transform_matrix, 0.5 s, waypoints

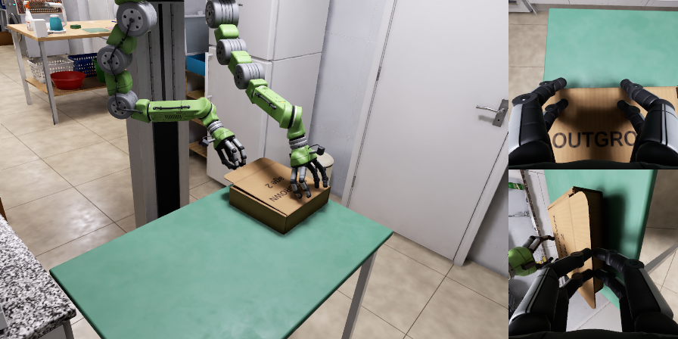R 453 -45 89, 80 -1 -60, -60 0 -80, 0, tips 18 -8 147, 18 8 146, -18 8 146, -18 -7 146. L 747 12 96, 51 0 -86, 0 -100 0, 79, tips 19 48 147, 18 -48 147, -18 -49 146, -18 48 146. Base. Camera 1304 -948 747, -57 67 -48, 73 68 7
right matrix: -0.007 -0.601 0.799 0.453 -1.000 0.005 -0.005 -0.045 -0.001 -0.799 -0.601 0.089; gripper: 0.000; thumb: 0.018 -0.008 0.147; index: 0.018 0.008 0.146; middle: -0.018 0.008 0.146; ring: -0.018 -0.007 0.146
left matrix: 0.862 -0.005 0.506 0.747 -0.005 -1.000 -0.002 0.012 0.506 -0.001 -0.862 0.096; gripper: 0.079; thumb: 0.019 0.048 0.147; index: 0.018 -0.048 0.147; middle: -0.018 -0.049 0.146; ring: -0.018 0.048 0.146
base: 0.000 0.000 0.000

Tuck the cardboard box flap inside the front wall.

right matrix: -0.007 -0.661 0.750 0.431 -1.000 0.004 -0.006 -0.045 0.001 -0.750 -0.661 0.090; gripper: 0.006; thumb: 0.018 -0.011 0.147; index: 0.018 0.011 0.147; middle: -0.018 0.011 0.147; ring: -0.018 -0.010 0.146
left matrix: 0.851 -0.005 0.525 0.754 -0.004 -1.000 -0.003 0.007 0.525 0.001 -0.851 0.097; gripper: 0.080; middle: -0.018 -0.047 0.147; ring: -0.018 0.047 0.147
